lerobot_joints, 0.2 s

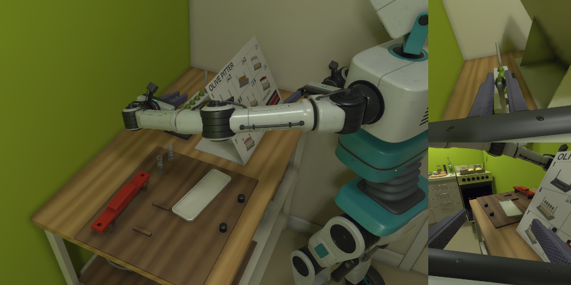R joints 6 1 -29 122 74 -78 143, 275 145 156, -16 97 -16, 97 13 -21, 128. L joints 84 62 -112 45 6 78 -109, 582 403 149, 45 -86 -26, -89 -46 0, 21. Torso joints 378. Base. Camera -406 949 885, 63 -44 -64, -56 -83 2
{"right_j1.pos": 6.2, "right_j2.pos": 1.1, "right_j3.pos": -29.0, "right_j4.pos": 121.7, "right_j5.pos": 74.0, "right_j6.pos": -78.3, "right_j7.pos": 142.8, "right_grip.pos": 100, "left_j1.pos": 83.7, "left_j2.pos": 62.3, "left_j3.pos": -111.6, "left_j4.pos": 44.5, "left_j5.pos": 6.3, "left_j6.pos": 78.5, "left_j7.pos": -109.0, "left_grip.pos": 16, "t1.pos": 377.9, "forward.pos": 0.0, "left.pos": 0.0, "turn_left.pos": 0.0}

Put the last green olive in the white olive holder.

{"right_j1.pos": 6.2, "right_j2.pos": 1.1, "right_j3.pos": -28.9, "right_j4.pos": 121.7, "right_j5.pos": 74.1, "right_j6.pos": -78.3, "right_j7.pos": 142.7, "right_grip.pos": 100, "left_j1.pos": 79.7, "left_j2.pos": 61.0, "left_j3.pos": -110.5, "left_j4.pos": 42.4, "left_j5.pos": 7.9, "left_j6.pos": 78.5, "left_j7.pos": -111.5, "left_grip.pos": 15, "t1.pos": 377.9, "forward.pos": 0.1, "left.pos": 0.0, "turn_left.pos": 0.0}
